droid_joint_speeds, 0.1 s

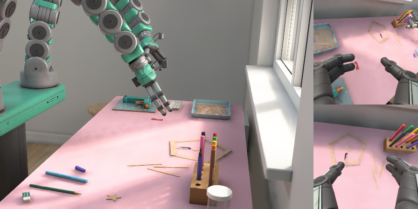R joints -5 8 3 28 -24 3 102, 712 -176 184, 58 3 -81, 18 -98 9, 99, tips 0 -60 146, 12 56 146, -12 56 146. L joints 22 5 9 31 45 11 7, 592 250 226, 51 -46 -72, -39 -88 28, 58, tips 0 44 144, 12 -31 132, -12 -31 132. Camera 956 -1428 545, -21 94 -27, 97 22 3

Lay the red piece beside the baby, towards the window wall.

[0.34, -0.15, -0.22, 0.16, 0.08, -0.23, 0.01, 0.00, 0.000, -0.019, 0.002, 0.000, 0.011, 0.002, 0.000, 0.000, 0.000, -0.05, 0.07, 0.18, 0.04, -0.04, -0.13, -0.15, 0.66, 0.000, -0.046, -0.044, 0.000, 0.000, 0.000, 0.000, 0.000, 0.000]
